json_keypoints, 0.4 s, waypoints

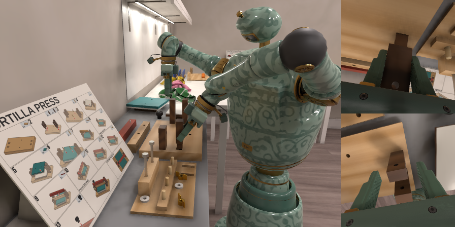R 390 -278 181, 1 0 -100, -58 -81 0, 56. L 484 5 81, 46 -33 -82, 58 81 0, 35. Base. Camera 884 686 397, -45 -85 -29, -88 47 -1
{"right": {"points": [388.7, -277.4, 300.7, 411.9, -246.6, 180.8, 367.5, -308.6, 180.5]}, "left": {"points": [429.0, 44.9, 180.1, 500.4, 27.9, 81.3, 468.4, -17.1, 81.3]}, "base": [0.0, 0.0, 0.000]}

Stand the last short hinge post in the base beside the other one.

{"right": {"points": [389.0, -277.2, 300.7, 412.4, -246.0, 180.9, 367.9, -308.0, 180.4]}, "left": {"points": [430.3, 43.9, 177.4, 497.8, 22.7, 77.9, 471.5, -14.3, 78.3]}, "base": [0.1, -0.1, -0.001]}
